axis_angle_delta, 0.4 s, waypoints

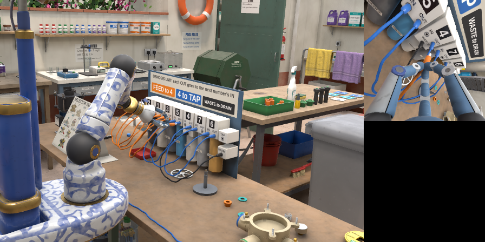R 610 281 236, 84 -20 -50, 4 -90 44, 1, tips 0 -9 146, 6 3 145, -8 7 147. Base. Camera -477 -1169 741, 61 75 -26, 78 -62 4

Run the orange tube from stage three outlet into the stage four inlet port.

position: 5.0 1.9 -2.0; rotation: 0.05 -0.13 0.99 8.9; gripper: 0.0; thumb: 0.0 0.5 -0.3; index: -0.4 -0.2 -0.2; middle: 0.8 -0.7 -0.5
base: 0.0 0.0 0.0
